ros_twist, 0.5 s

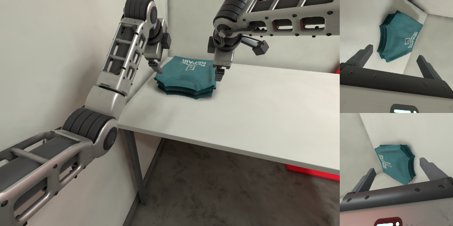R 676 -59 1027, 71 -7 -70, -69 7 -72, 110. L 696 141 1028, 72 -8 -69, 69 -7 72, 110. Base. Head 10 38. Camera 125 15 1223, 78 14 -62, 17 -98 0

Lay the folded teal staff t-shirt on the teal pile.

finished: true
